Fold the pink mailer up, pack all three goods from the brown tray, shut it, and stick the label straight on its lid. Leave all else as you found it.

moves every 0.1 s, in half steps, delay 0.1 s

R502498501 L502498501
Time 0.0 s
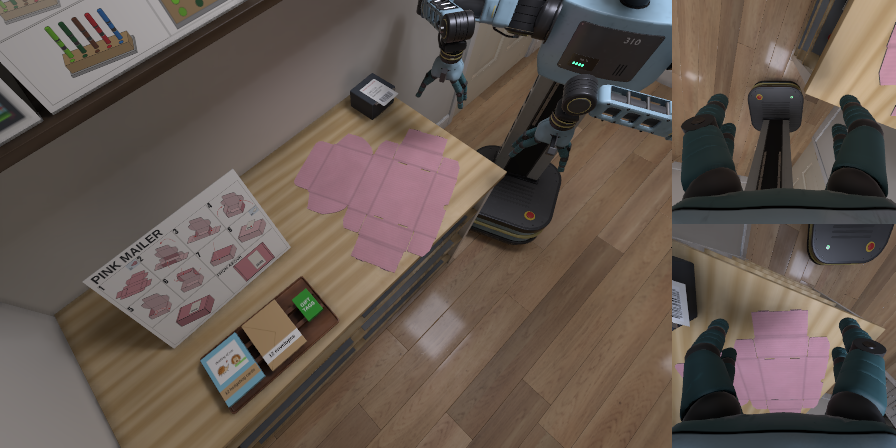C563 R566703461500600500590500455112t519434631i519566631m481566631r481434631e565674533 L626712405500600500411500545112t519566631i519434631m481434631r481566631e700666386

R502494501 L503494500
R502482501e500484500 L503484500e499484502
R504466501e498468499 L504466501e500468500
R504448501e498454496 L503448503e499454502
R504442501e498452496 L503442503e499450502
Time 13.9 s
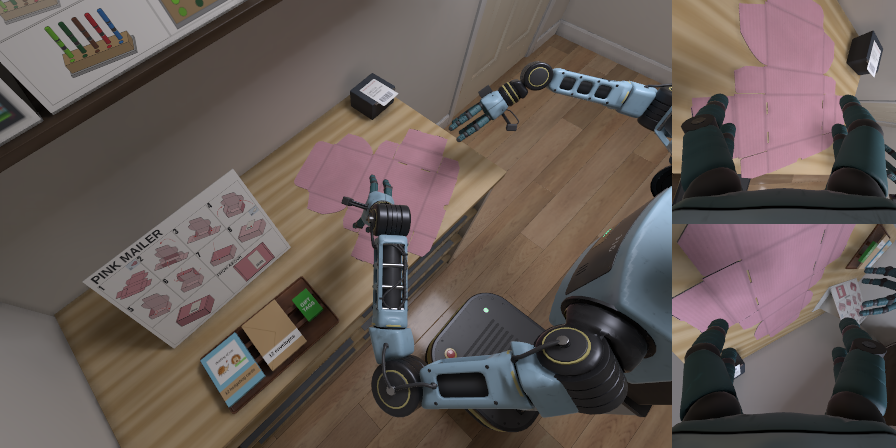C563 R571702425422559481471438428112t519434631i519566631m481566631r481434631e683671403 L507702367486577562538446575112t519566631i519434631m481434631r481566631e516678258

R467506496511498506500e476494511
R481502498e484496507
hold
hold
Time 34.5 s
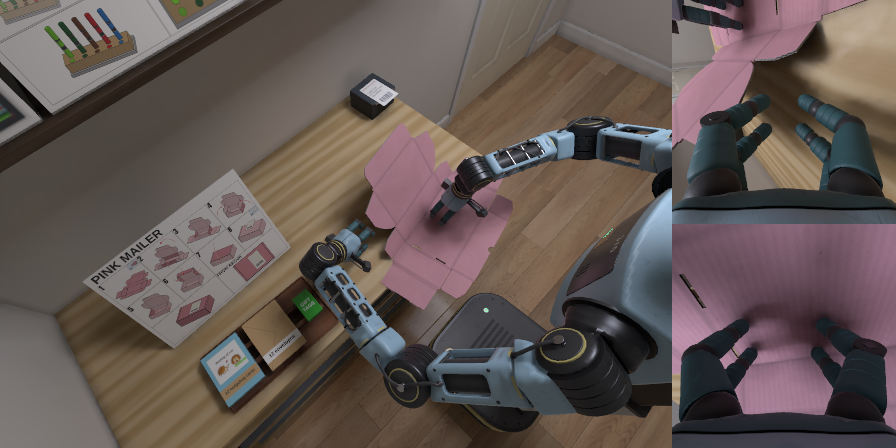C563 R564739381489599510427499432070t518456631i519542631m481540631r481460631e643685397 L500725354547568557455574450028t519522631i519478631m481478631r481522631e522687263

R491510521503520500500t500516499i500476497m500478497r500522497
R490510522503520500500t500516499i500476497
R491510521503518500500t500509499i500487499m500495499r500505499
R493512515502514501500t500501500i500500501m500506501r500494501
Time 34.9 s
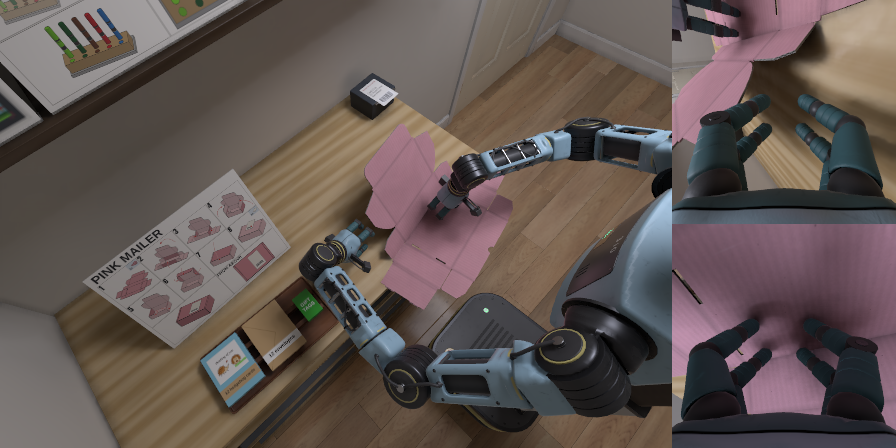C563 R562739384492599512420500440040t519468630i519525629m481521629r481479629e641685396 L500725354547567557455574450028t519522631i519478631m481478631r481522631e522687263

R497514507t500497501i500508502m500511502r500489502
R499514504t500495501i500511502m500511502r500489502
R500514503502500501500t500494501i500513502m500509501r500491501
Ri500513502m500506500
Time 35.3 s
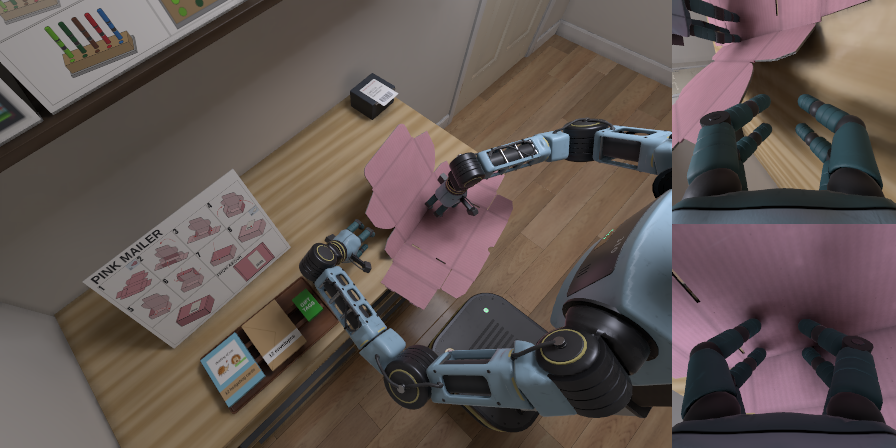C563 R562740385492599512417501444038t519469630i519523629m481530631r481470631e640685396 L500725354547567557455574450028t519522631i519478631m481478631r481522631e522687263

Rt499493501i500514502m500506500r500495500
Rm500506500
Rr500497500
Ri500513502m500505500
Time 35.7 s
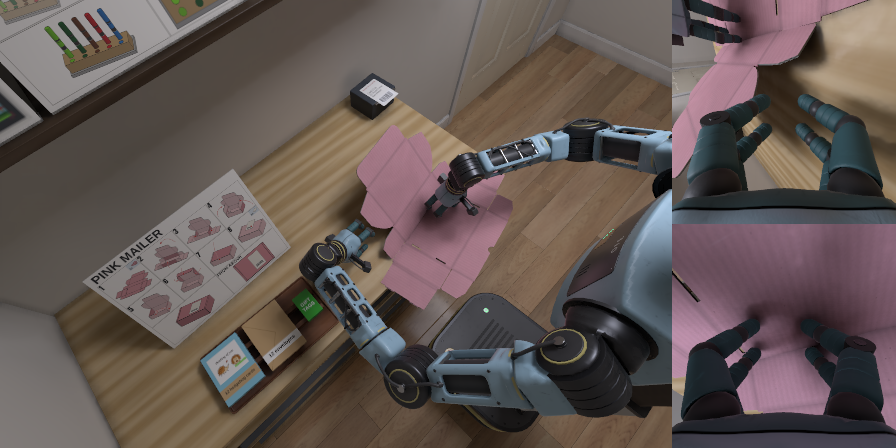C563 R562740385492599513417501444041t519468630i519525629m481533631r481464631e640685396 L500725354547567557455574450028t519522631i519478631m481478631r481522631e522687263

Rt500494501r500498500
hold
Ri500512502
hold
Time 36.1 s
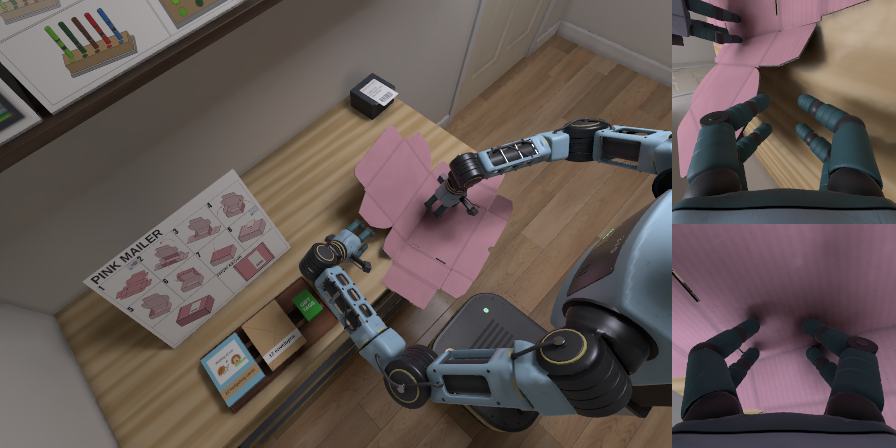C563 R562740385492599513417501444043t519467630i519527629m481534630r481463631e640685396 L500725354547567557455574450028t519522631i519478631m481478631r481522631e522687263

Rt500494501
Rm500504500
R504508501m500504501
R506500499r500499500
R507494498t500494501i500511502
R500490490500498500500
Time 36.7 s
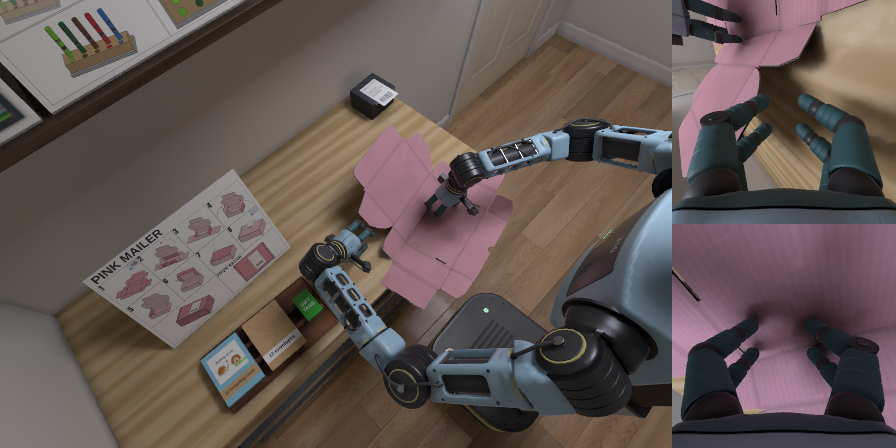C563 R562739385492599513417501444046t519466630i519528629m481535631r481462631e641685396 L500725354547567557455574450028t519522631i519478631m481478631r481522631e522687263

R482490462497488497500m500502500
R459490433494478495500t500498500i500504500m500503500r500498500e441496478 L503498497
R442494412491472492500t500499500m500502500e420494466
R437496406490470490500
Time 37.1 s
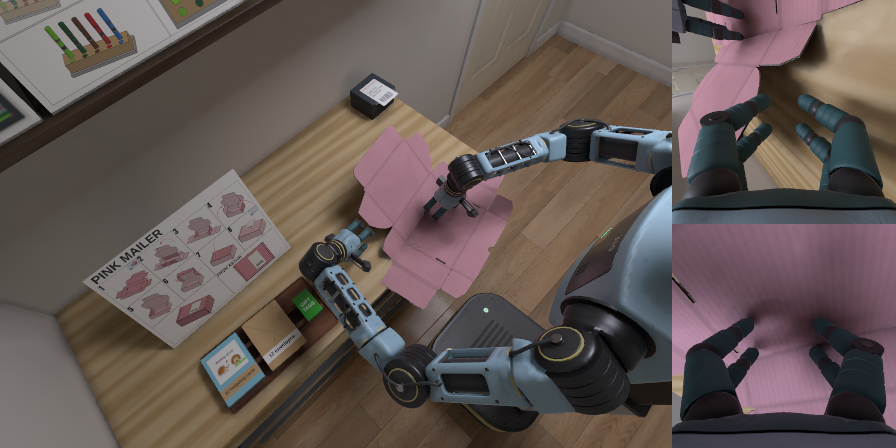C563 R560738382492599512419501441060t519461631i519538631m481538631r481462631e637685395 L500725355547568557455574450028t519522631i519478631m481478631r481522631e522687263

R436498404489468488500
R439498407489468491500
R442500419491472492500
R449502439491478495500
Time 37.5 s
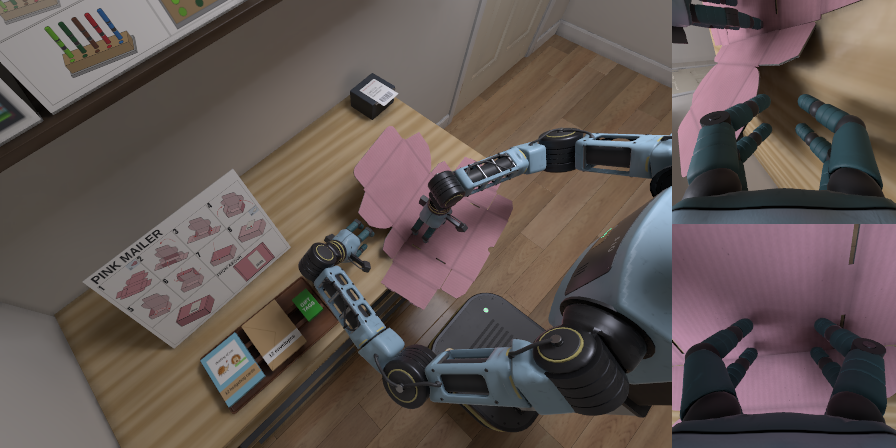C563 R548738365498600504432502426063t519460631i519539631m481539631r481460631e622684387 L500725354547568557455574450028t519522631i519478631m481478631r481522631e522687263

R461506469494486498500
R470508496
R476506517499502502500
R478502524499508502500
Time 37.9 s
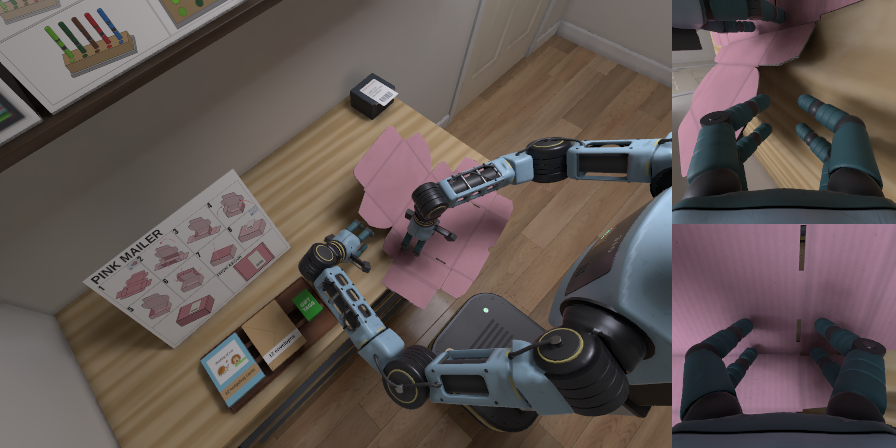C563 R541739358501600500440501420063t519460631i519539631m481539631r481460631e614682380 L500725354547568557455574450028t519522631i519478631m481478631r481522631e522687263

R483500525502512501500
R486498524502512501500
R487498523502512501500
R488498524500512500500
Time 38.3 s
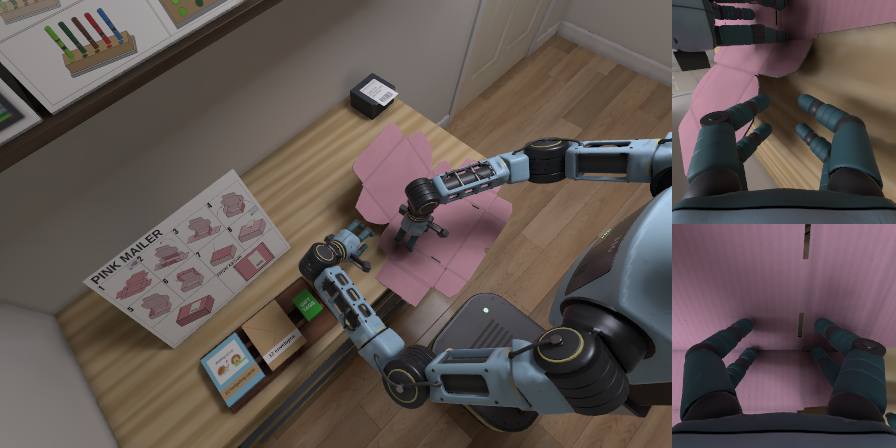C563 R537739361501600500437500422063t519460631i519539631m481540631r481460631e611680378 L500725354547568557455574450028t519522631i519478631m481478631r481522631e522687263

R490500522500512500500
R490500522500512500500
R490500522500512503500
R491498521500510503500
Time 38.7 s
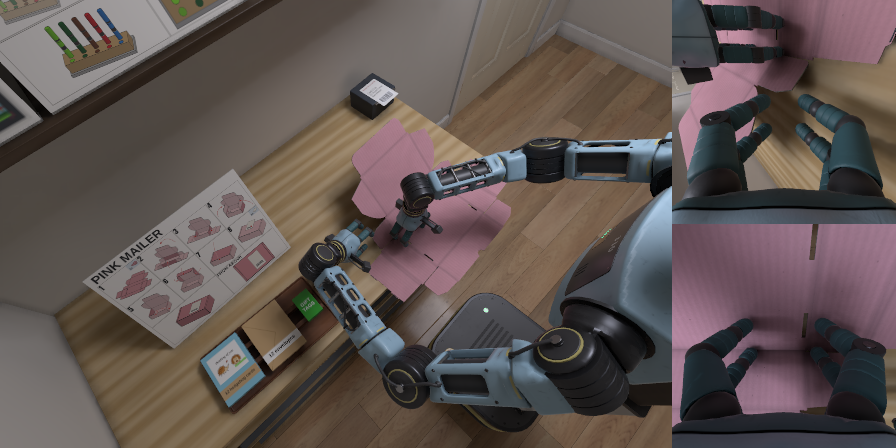C563 R534739365501600500431501428063t519460631i519539631m481540631r481460631e610679378 L500725354547568557455574450028t519522631i519478631m481478631r481522631e522687263

hold
R499498507500504500500
hold
hold
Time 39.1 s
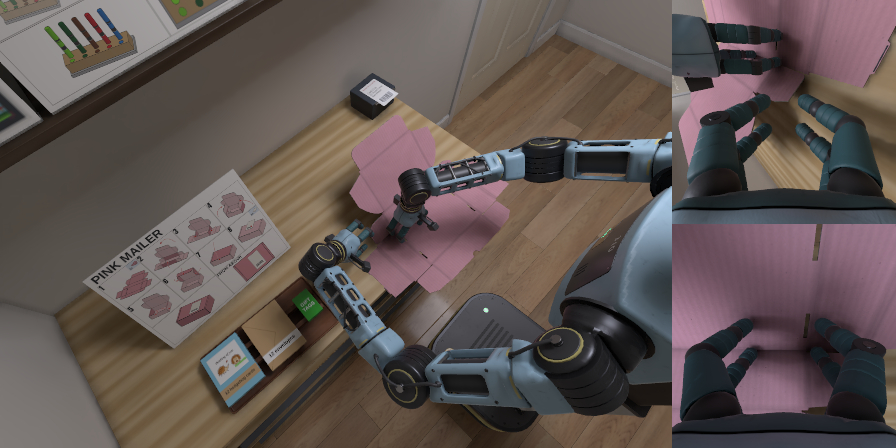C563 R533739368500600500428500431063t519460631i519539631m481540631r481460631e609678377 L500725354547568557455574450028t519522631i519478631m481478631r481522631e522687263

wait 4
R503500503
hold
hold
hold
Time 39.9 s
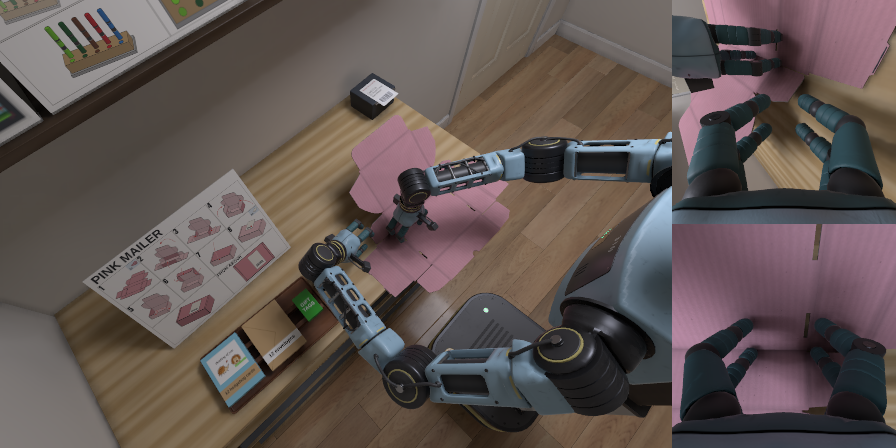C563 R533739368501600500427500431063t519460631i519539631m481540631r481460631e609678377 L500725354547567557455574450028t519522631i519478631m481478631r481522631e522687263

R536492509513500513500 L502498504491486480500t500499500i500501500r500498500
R573484518527502524500 L500500510480474458500t500494498i500508497m500508498r500491497
R604480525536502535500 L499500514472462442500t500498500i500502500m500502500r500498500
R611478525539504537500 L500498516469460436500t500494498i500510497m500509497r500490497
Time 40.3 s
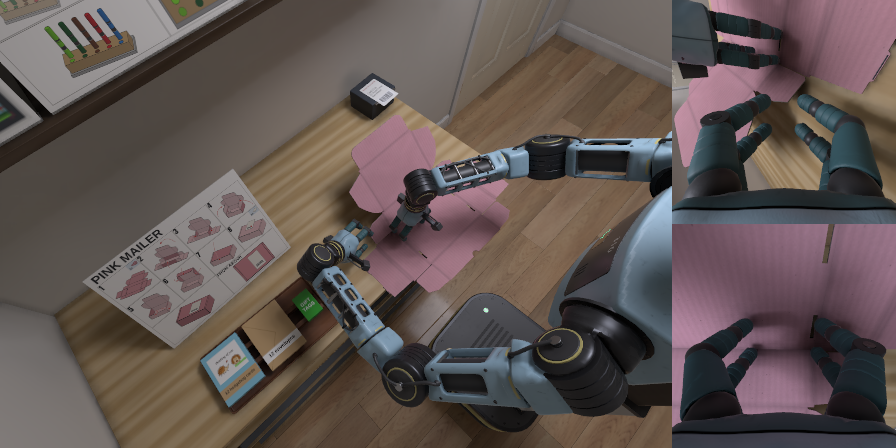C563 R537738370495600506427501431063t519460631i519540631m481540631r481460631e615681383 L499725355550565557465575444025t519521631i519480631m481479631r481520631e522687265

R597484517541502538500 L500498513469458436500t500501501i500498501m500498501r500503501
R580490506544502541500 L498500512469456436500m500498501
R564498500547500543500e571510524 L498500512469450439500
R555500498549500545500 L500502513471448441500
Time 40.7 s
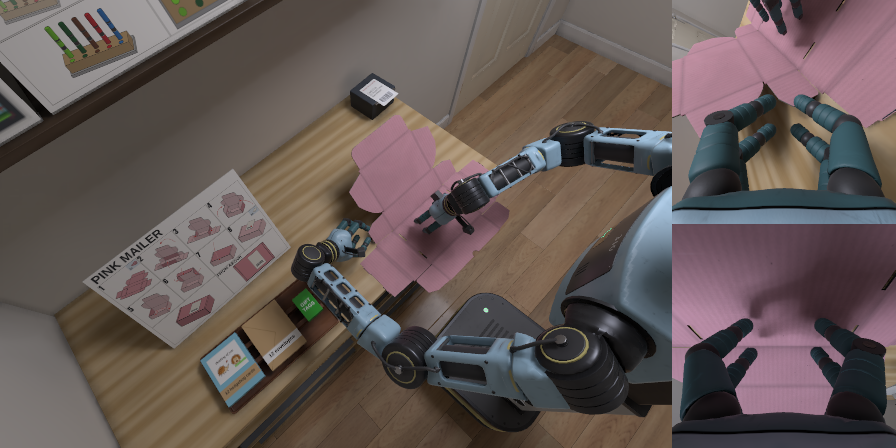C563 R552735374473592530426500433063t519460631i519540631m481540631r481460631e635685394 L499725357559555559508569428019t519518631i519483630m481482630r481517630e522686272

R551502497550500546500 L500500513471446441500
R548502495549500545500 L500500513472448439500
R533510494538500533500 L498500512473450437500
R518518497522500520500 L500502513475452436500
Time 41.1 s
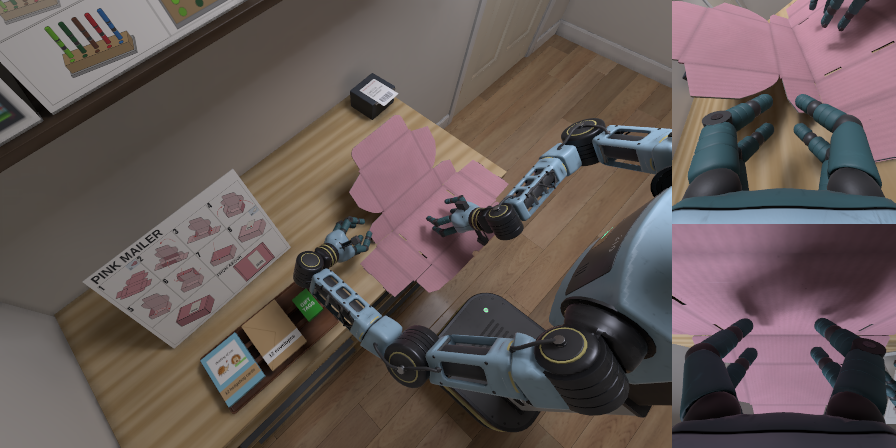C563 R560735374455574550426500433063t519460631i519540631m481540631r481460631e644688395 L499725360558547567546549426022t519519631i519481631m481481631r481520631e524688272

R506526499512500510500 L500502513473452435500e510514490
R502526501 L500502513474454433500e512514489
R503524500503500503500 L498500512474458430500e509512495
L497502513477462427500e512512502
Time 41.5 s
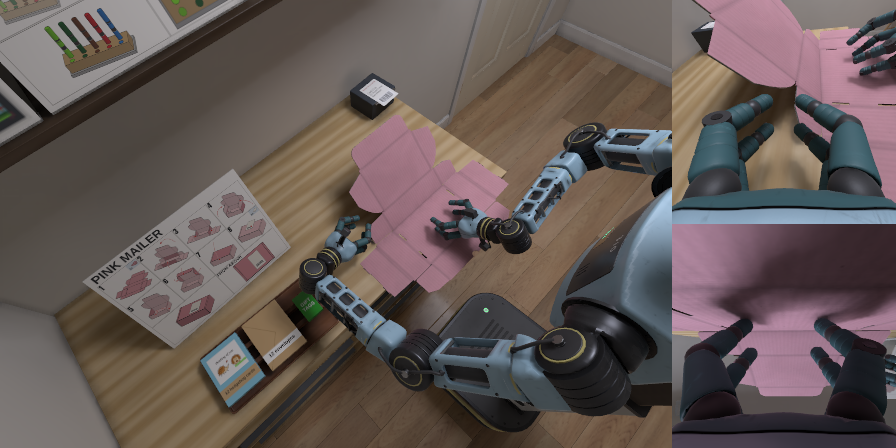C563 R562737374446559560426500433063t518460631i519539630m481540631r481460631e646690394 L498725362553536577580509441023t519519631i519481631m481481631r481520631e526690270

Ri500502501 L497502516477464427500
L497502516475464429500
Rt501501501 L497502516474466430500
Ri500503502 L501502518476470431500
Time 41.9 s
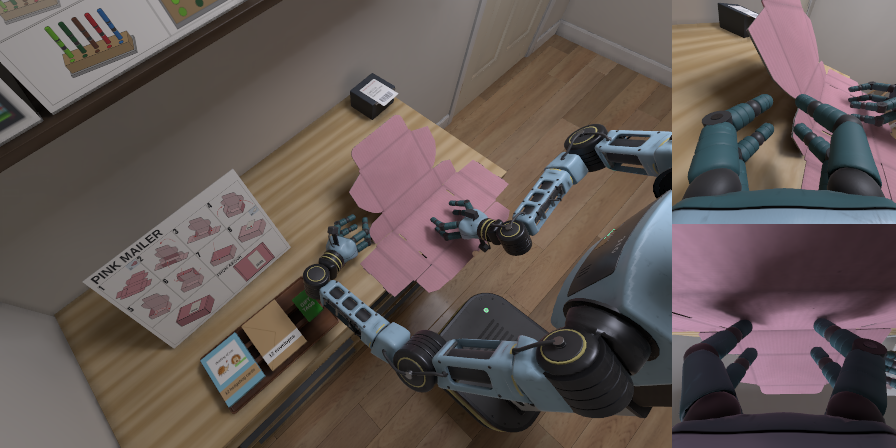C563 R562737374445558560425499433063t518460630i519539630m481540631r481460631e646690393 L498725364549527583586472458023t519519631i519481631m481481631r481520631e528692271

Rt502501501 L516500531482478446500
Rt502501501 L538500546489484466500
L556500558
Ri500504501 L568500565498496493500
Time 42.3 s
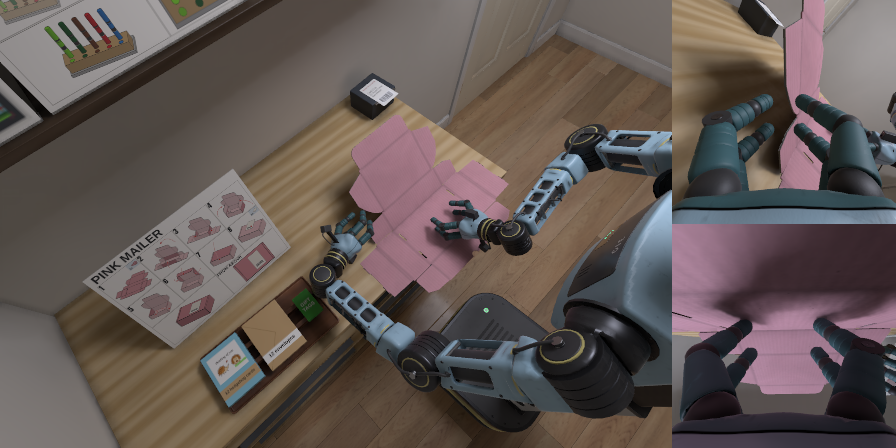C563 R562737374445558560425499433063t518459631i519538631m481540631r481460631e646690393 L500725369544521587574436478023t519519631i519481631m481481631r481520631e530694271

Rt503501501i500505501 L571500568
L571500565502500501500
L558492539513506516500
Rt503501500i500505501 L545482508526512529500
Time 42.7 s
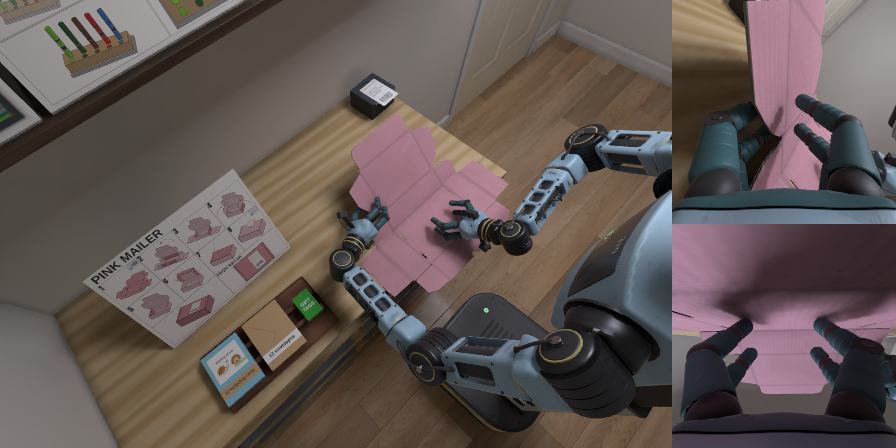C563 R562737374445558560426499433063t518460632i519539631m481540631r481460631e646690393 L512725379543521588573434480023t519519631i519481631m481481631r481520631e535698274

L534476481537516537500
Ri500505501 L530476470541518541500e514514473
Ri500506501 L531478468544520541500
L532482467543520542500
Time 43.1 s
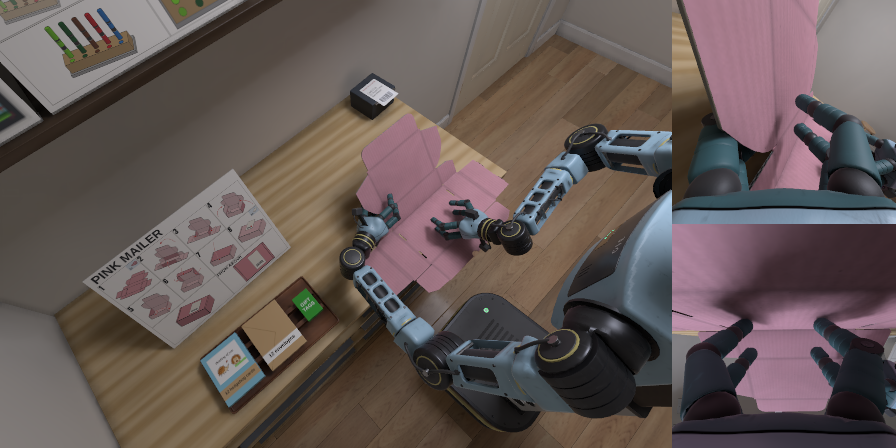C563 R562737374445558560426499433063t518460631i519539631m481540631r481460631e646690393 L519721379546514588581453465023t519519631i519480631m481481631r481520631e539701271

L532488467544520541500
Rt503501500i500507500 L533492465544520541500
L535498464544520541500i500500501
L533498465543518540500
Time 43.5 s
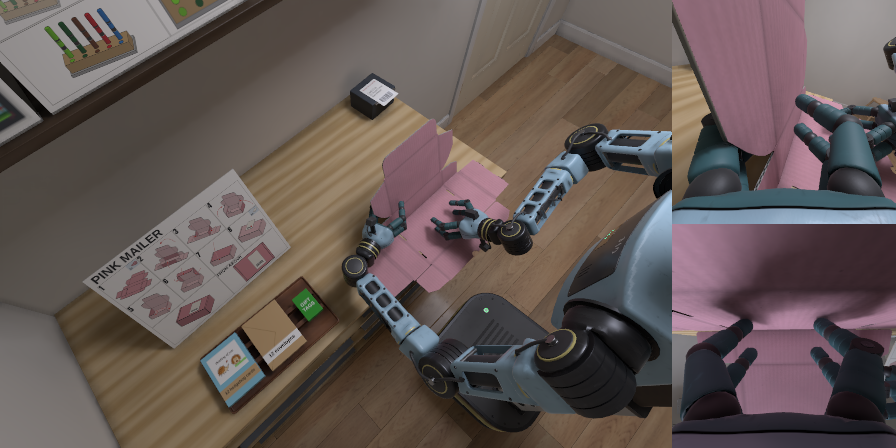C563 R562737374445558560426499433063t518460631i519539631m481540631r481460631e646690393 L524719373553504584584484448023t519519631i519480631m481481631r481520631e541703268

L524500476531512528500
Li500502500
Ri500507501 L504500498
hold
